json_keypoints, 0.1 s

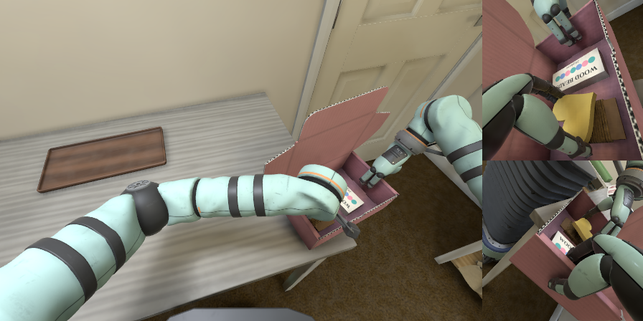R 460 -338 844, 0 0 -100, -43 90 0, 5, tips 13 31 104, 17 48 105, 3 49 104. L 406 -185 845, 0 1 -100, -83 55 0, 69, tips 13 2 105, 18 -79 106, 4 -80 105. Base. Head 0 43. Camera 157 -3 1332, 61 0 -79, 0 -100 0
{"right": {"points": [459.7, -338.0, 963.6, 465.2, -348.8, 843.6, 454.6, -326.4, 843.7], "thumb": [12.7, 30.7, 103.8], "index": [17.4, 47.6, 104.9], "middle": [3.2, 48.6, 104.4]}, "left": {"points": [406.1, -185.3, 964.6, 368.7, -160.1, 844.7, 443.2, -209.2, 844.4], "thumb": [12.7, 2.2, 104.8], "index": [17.5, -78.8, 106.2], "middle": [3.9, -80.4, 105.4]}, "base": [0.0, 0.0, 0.000], "head": [-0.002, 0.753]}

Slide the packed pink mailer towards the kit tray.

{"right": {"points": [459.7, -337.9, 963.6, 464.2, -346.7, 843.6, 455.5, -328.2, 843.6], "thumb": [13.9, 45.0, 98.0], "index": [16.9, 38.0, 101.0], "middle": [3.5, 45.3, 103.3]}, "left": {"points": [406.2, -185.2, 949.7, 375.1, -164.4, 829.9, 437.0, -205.2, 829.6], "thumb": [13.3, -8.7, 105.9], "index": [16.5, -70.4, 106.5], "middle": [3.8, -76.9, 105.9]}, "base": [0.1, 0.1, 0.000]}
